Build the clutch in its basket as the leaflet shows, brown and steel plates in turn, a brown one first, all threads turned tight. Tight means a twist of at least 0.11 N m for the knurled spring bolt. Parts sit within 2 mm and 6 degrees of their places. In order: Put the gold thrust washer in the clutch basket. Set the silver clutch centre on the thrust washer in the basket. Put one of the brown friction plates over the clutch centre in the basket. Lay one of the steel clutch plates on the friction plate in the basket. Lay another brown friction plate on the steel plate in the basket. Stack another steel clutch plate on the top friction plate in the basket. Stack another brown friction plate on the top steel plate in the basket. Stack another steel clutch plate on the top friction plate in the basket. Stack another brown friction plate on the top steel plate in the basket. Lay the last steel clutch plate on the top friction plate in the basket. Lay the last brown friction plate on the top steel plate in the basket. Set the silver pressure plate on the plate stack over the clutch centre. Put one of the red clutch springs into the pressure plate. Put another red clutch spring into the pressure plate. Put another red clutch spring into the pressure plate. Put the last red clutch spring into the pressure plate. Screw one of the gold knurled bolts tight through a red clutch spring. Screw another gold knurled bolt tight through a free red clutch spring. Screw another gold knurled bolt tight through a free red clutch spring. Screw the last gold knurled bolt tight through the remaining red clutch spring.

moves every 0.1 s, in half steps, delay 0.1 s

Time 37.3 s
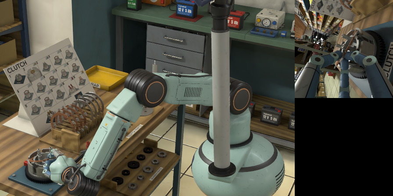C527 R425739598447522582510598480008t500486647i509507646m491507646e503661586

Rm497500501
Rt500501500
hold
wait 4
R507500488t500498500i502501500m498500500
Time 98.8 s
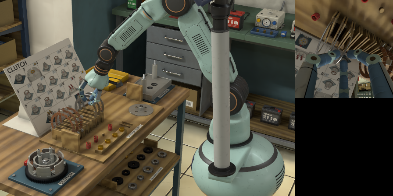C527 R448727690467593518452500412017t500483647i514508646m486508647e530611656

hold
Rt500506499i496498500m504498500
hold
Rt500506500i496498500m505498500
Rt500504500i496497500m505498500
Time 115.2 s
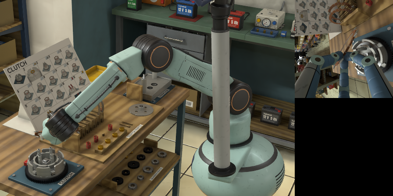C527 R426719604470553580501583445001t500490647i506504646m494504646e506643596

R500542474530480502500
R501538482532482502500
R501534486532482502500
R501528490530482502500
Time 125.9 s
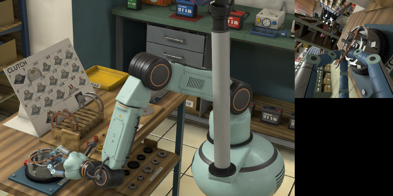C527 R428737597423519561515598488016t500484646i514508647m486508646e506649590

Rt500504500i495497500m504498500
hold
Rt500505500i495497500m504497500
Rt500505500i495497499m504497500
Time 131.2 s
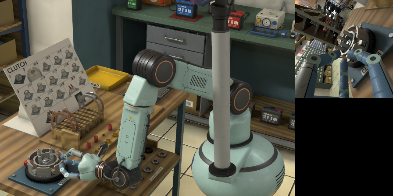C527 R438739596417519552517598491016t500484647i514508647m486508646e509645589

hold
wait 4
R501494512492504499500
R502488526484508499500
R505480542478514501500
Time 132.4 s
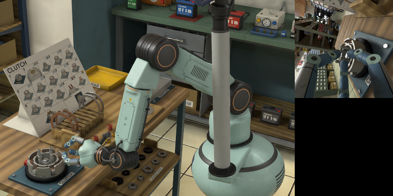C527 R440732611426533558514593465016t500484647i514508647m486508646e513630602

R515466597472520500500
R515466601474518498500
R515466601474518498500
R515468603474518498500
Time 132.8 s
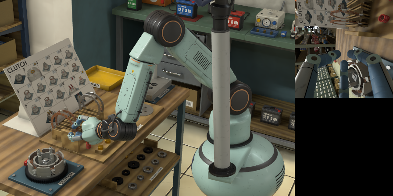C527 R444725632434546560508583445016t500484647i514508647m486508646e519617619

R515470603474518498500
R515472603474518498500
R517472603474518498500
R517474603472520500500
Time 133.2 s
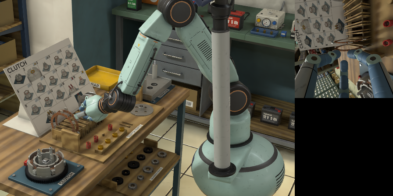C527 R447719654442558557500570429016t500484647i514508647m486508646e530608634

R517476603470520500500
R514482595470520498500
R512488585470520498500
R511490575470522498500
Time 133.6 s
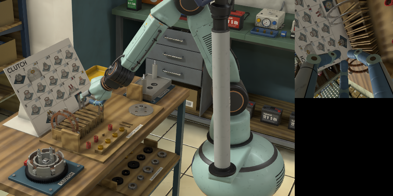C527 R451715675451571551488552416016t500484647i514508647m486508646e539604644

R511494567472520498500
R510500555470520498500
R507504543470520498500
R506508532470520498500
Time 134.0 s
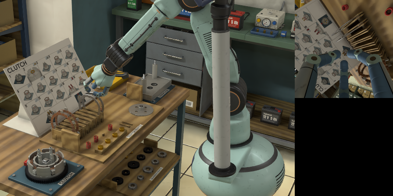C527 R453715689458581541475533409016t500484647i514508647m486508646e541604649

R504512526470520498500
R503514518468520500500
R501514512470520500500
R500514506472518498500
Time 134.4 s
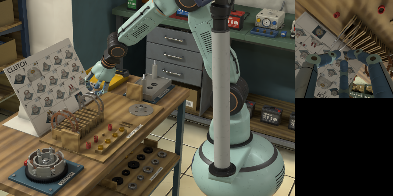C527 R454717694464589527461512409016t500484647i514508647m486508646e539605653

R500512502478514499500
R500508502486508501500
hold
hold
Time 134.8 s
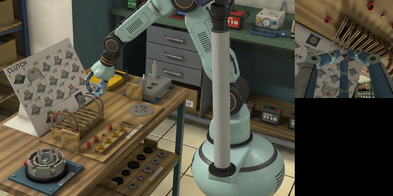C527 R454719694466592518453500412016t500484647i514508647m486508646e537607655

hold
R498510500
R494520502
R492528503
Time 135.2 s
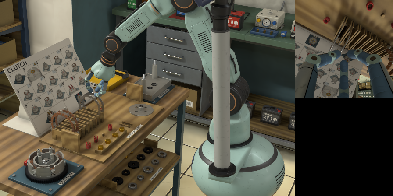C527 R453721694466592518453500412016t500484647i514508647m486508646e536608656

R490528505
R492526505500500498500
R492520503
R496512502
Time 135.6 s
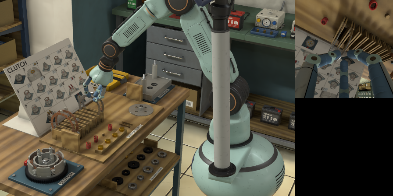C527 R452727695467593518453500412016t500484647i514508647m486508646e531610658

hold
hold
Rt500506500i496497500m503498501
hold
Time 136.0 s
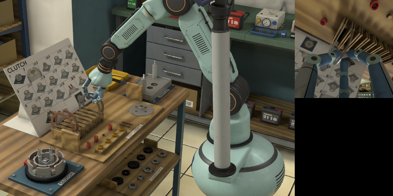C527 R451727696467593518453500412016t500484647i514508647m486508646e531611658

Rt500506500i495497500m504497500
Rt500506500i495498500m505497500
Rt500502500i497499500m505497500
Rt500500499i500500499m505497499
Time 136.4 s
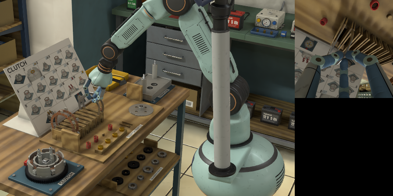C527 R451727696467593518453500412005t500491648i509506647m491506647e531610658

Rt500504499i498498499m502498499
Rt500508497i494496497m505496496
Rt500511495i490493495m509494494
Rt500511494i488492493m511492492
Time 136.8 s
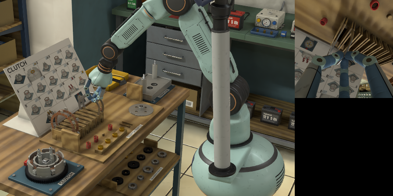C527 R451727696467593518453500412001t500492648i507505646m494506647e531611658

Ri490492493
Rm510492493
Rm509492494
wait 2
R500484500
R500464500
R500446496502498500500
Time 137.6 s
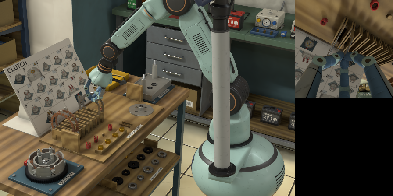C527 R451725696467593518453500412000t500492647i506505646m494505646e533609657

R503438490504498500500
R510440471512494499500
R515446449522490498500
R515450427530488496500
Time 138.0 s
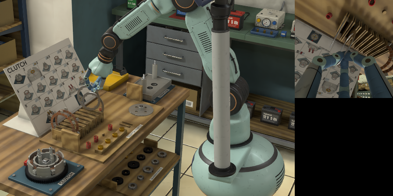C527 R453713691467591523456507410000t500492647i506505646m494505646e542604650

R510456414532488496500
R498466406532488496500
R489478397532486496500
R483488393530486496500
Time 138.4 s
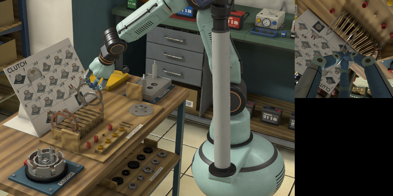C527 R454704672466585541466529411000t500492647i506505646m494505646e546601642

R481496392528488498500
R475504392526488498500
R473508394526488498500
R471512394526488496500
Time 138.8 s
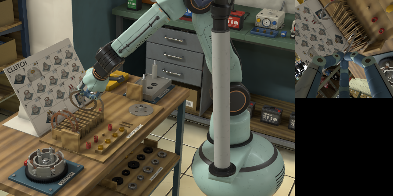C527 R449703649463575555475549416000t500492647i506505646m494505646e538604633

R469518396528488496500
R467524398528488498500
R465526401528488498500
R466530407530486496500
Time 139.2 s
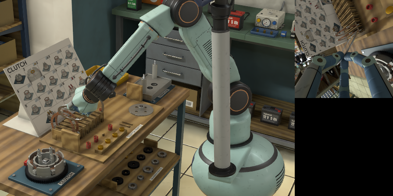C527 R442707627460563566484566427000t500492647i506505646m494505646e525614618

R466536411534486496500
R465540419534484496500
R469540432532484496500
R472542446534484498500
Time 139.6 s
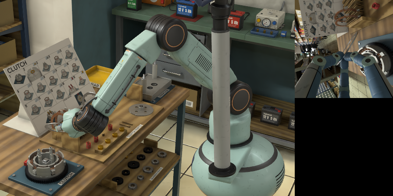C527 R435714609454547575493583444000t500492647i506505646m494505646e514629601

R475544458534484498500
R480544469534484496500
R484544477534486496500
R487544485534484496500
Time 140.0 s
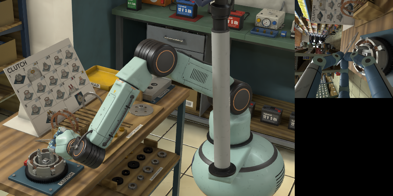C527 R429723601446528579501594467000t500492647i506505646m494505646e508645591

R491542491532484498500
R494536496528488498500
R496528498522490498500
R498516500512494499500
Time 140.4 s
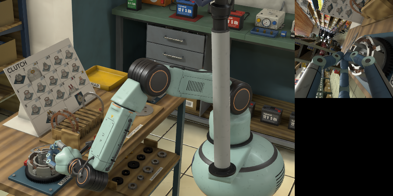C527 R427731599439512578506599489000t500492647i506505646m494505646e504656587

R500506500
hold
hold
R500508500504498502500
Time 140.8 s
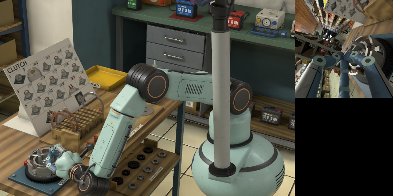C527 R427732599438510577506600492000t500492647i506505646m494505646e504656587

R500516502506496502500
R500522502506496502500
R500524500
R500522498
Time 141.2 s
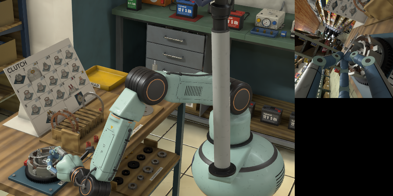C527 R427736599436506576505600496000t500492647i506505646m494505646e503661586

R500518498
hold
R500504500
hold
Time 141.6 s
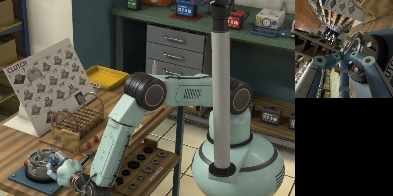C527 R427739599436506576504600496000t500492647i506505646m494505646e502663585

hold
Ri491494494
Rt500507496i495496496m506495496
Rt500499498i502500499m499500499
Rt500494499i506503501m494502500
Ri507503501m493503501
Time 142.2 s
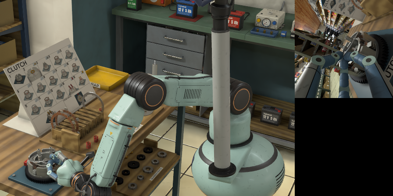C527 R427739599436506576505600496004t500488647i508505645m492505645e502663586

Rt500496500i507503502m493503501
Ri506503502m497502501
R500500500m498501500
Rt500501500
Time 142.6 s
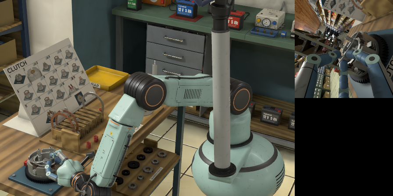C527 R427739599436506576505600496015t500484647i514507647m487507646e502663585

Rt500501500i501502501
Ri501502500m499501501
Ri500502500m500501501
hold
hold
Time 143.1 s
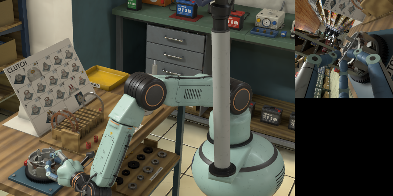C527 R427739599436506576505600496015t500485647i515507647m486508647e503663585

R509500489t500498500i501503500m499501500
R518498477
R522494475496502500500i500502500
R521490485490506499500i499499500
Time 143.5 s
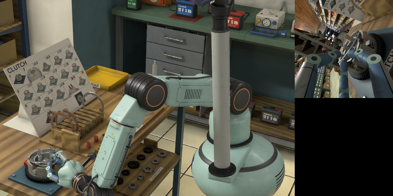C527 R430739596436506576505600496018t500484647i515510647m485509647e504662583

R512484505480512499500i499498500
R502480526472516496500m501500500
R497474542470518496500
R494472552468520496500
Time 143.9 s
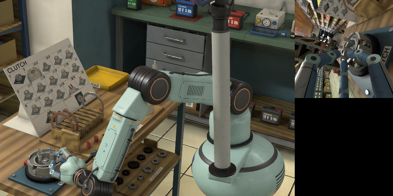C527 R432735598443520580505598479017t500483647i514508647m486509647e506653587

R494470564468520496500
R493468574468520496500
R492468582468520496500
R494470586468520496500
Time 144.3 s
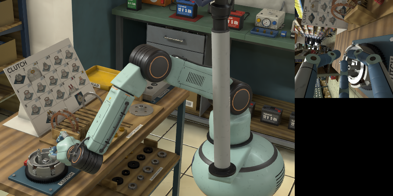C527 R431729613456540580502590456017t500483647i514508647m486509647e506639601

R494470586468520498500
R492468588466520498500
R494470588466520496500
R494472584466518496500
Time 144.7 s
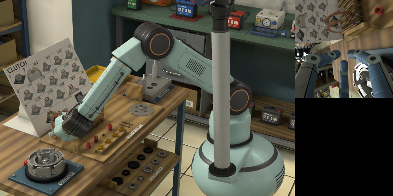C527 R430723631469560573496576436017t500483647i514508647m486509647e509628616

R495476578468518496500
R493478574468520496500
R493480568468520496500
R496482562468518498500
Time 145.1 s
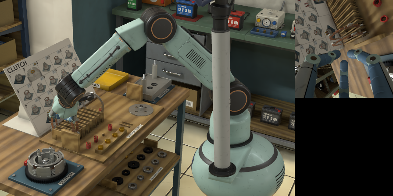C527 R429719647481577560487559420017t500483647i514508647m486509647e512622629

R496488552468518496500
R497490546468520496500
R497494540468520496500
R498496534468518498500
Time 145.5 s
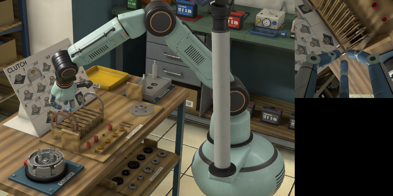C527 R428716658490590542476539411017t500483647i514508647m486509647e512621638

R498498526468518498500
R499498522466518496500
R499502516466518496500
R497504512468518498500
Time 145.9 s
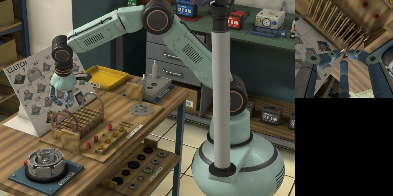C527 R428716663497598520464518408017t500483647i514508647m486509647e511624646

R497504508472518498500
R500504506476514496500
R500502504484508497500
hold
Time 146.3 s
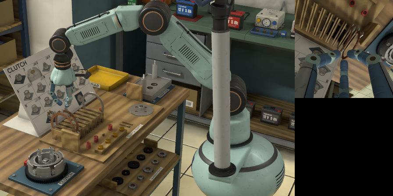C527 R428717664500600501454501411017t500483647i514508647m486509647e509626650

hold
hold
R503500486500502500500t500499500i501501500m498500500
R504502468
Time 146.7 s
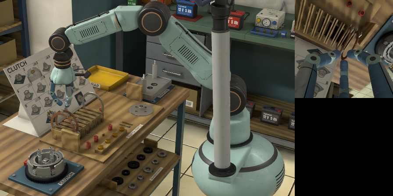C527 R428717664500600500453500412017t500483647i514508647m486509647e509626650

R508506440500504500500
R510512418
R510518406500504500500
R511524402
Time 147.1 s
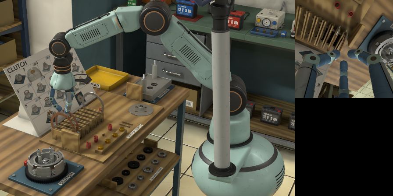C527 R430719650500600500451500413019t500482647i515509647m484509647e510624643

R513528403500504500500
R510530404
R511534402498504500500
R512536405498504500500
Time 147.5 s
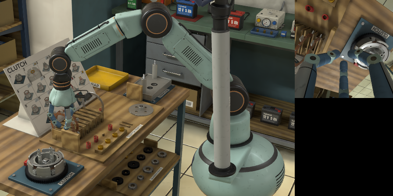C527 R432725628500600501448501414019t500482647i515509647m484509647e510624635

R510536410500504502500
R510538418500504500500
R506534442498506500500
R502524468498506500500
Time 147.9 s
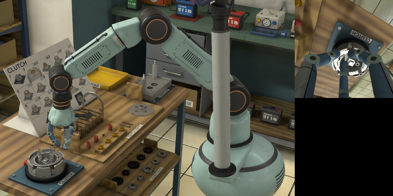C527 R434733610500600501445501416019t500482647i515509647m484509647e507627627

R503514488
hold
R500500500
hold
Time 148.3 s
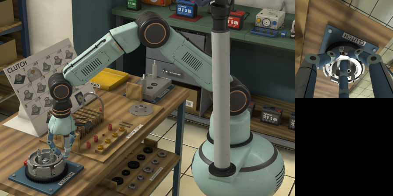C527 R435736607500600500444500417019t500482647i515509647m484509647e507628626

hold
hold
R500500496500514500500t500497500i502501500m498501500
R498500494500526500500t500494500i505502500m496503500
R499500492500534500500i505502500m496503500
